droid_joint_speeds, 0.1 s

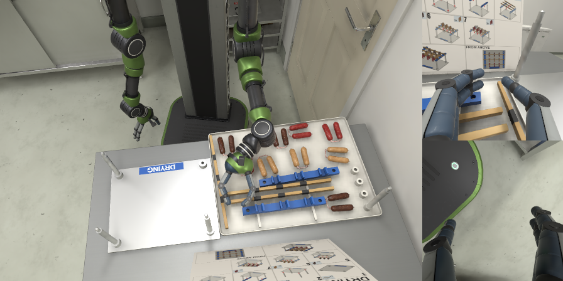R joints 38 -4 28 -1 -54 -1, 146 -272 412, 14 -10 -99, 81 -57 17, 126, tips 0 -75 146, 12 74 147, -12 74 147. L joints 15 -6 94 77 -55 16, 628 246 866, 96 3 -26, 3 -100 0, 30, tips 0 24 146, 12 -23 147, -12 -23 147. Torso joints 607. Base. Camera 959 277 1820, -49 -13 -87, -15 99 -6

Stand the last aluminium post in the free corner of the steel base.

[0.00, 0.00, 0.00, 0.00, 0.00, 0.00, 0.00, 0.000, 0.000, 0.000, 0.000, 0.000, 0.000, 0.000, 0.000, 0.000, 0.72, 0.02, -0.05, 0.08, -0.54, -0.20, 0.76, 0.000, 0.000, 0.000, 0.000, 0.000, 0.000, 0.000, 0.000, 0.000, 0.000, 0.000, 0.000, 0.00]
